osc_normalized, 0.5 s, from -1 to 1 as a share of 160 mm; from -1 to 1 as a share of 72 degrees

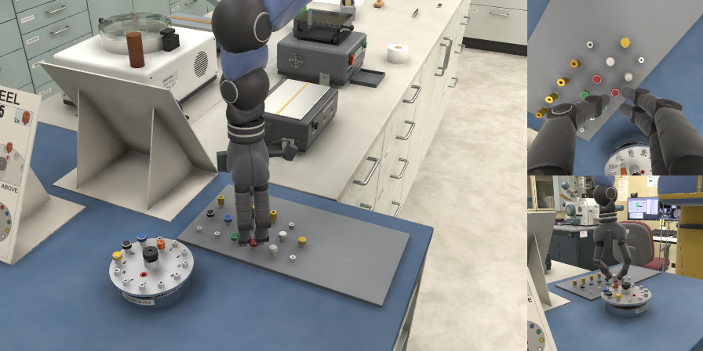R 755 -41 53, -5 8 -100, -48 87 10, 16, tips 0 -20 177, 15 19 178, -15 18 178. Base. Camera 490 667 659, 27 -79 -55, -95 -32 0

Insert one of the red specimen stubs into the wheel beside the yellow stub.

[0.003, 0.001, -0.104, 0.000, 0.000, 0.000, 0.79, 0.000, 0.000, 0.000, 0.000, 0.000, 0.000, 0.000, 0.000, 0.000, 0.000, 0.000, 0.000]
